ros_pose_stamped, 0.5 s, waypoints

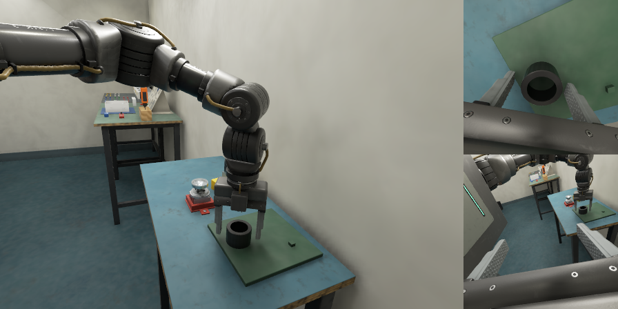R 331 -69 306, -15 96 -22, 99 15 -2, 110. L 516 478 39, 0 0 -100, 94 -35 0, 80. Camera 385 27 391, 22 92 -34, 98 -21 5
right_pose: {position: {x: 0.3312, y: -0.0688, z: 0.3060}, orientation: {x: -0.514, y: -0.588, z: -0.403, w: 0.477}}
right_gripper: {position: 0.1100}
left_pose: {position: {x: 0.5161, y: 0.4775, z: 0.0389}, orientation: {x: 0.821, y: 0.571, z: -0.001, w: 0.002}}
left_gripper: {position: 0.0799}

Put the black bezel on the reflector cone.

right_pose: {position: {x: 0.3308, y: -0.0687, z: 0.3062}, orientation: {x: -0.514, y: -0.588, z: -0.403, w: 0.477}}
left_pose: {position: {x: 0.5167, y: 0.4777, z: 0.0365}, orientation: {x: 0.819, y: 0.574, z: -0.001, w: 0.002}}
left_gripper: {position: 0.0529}
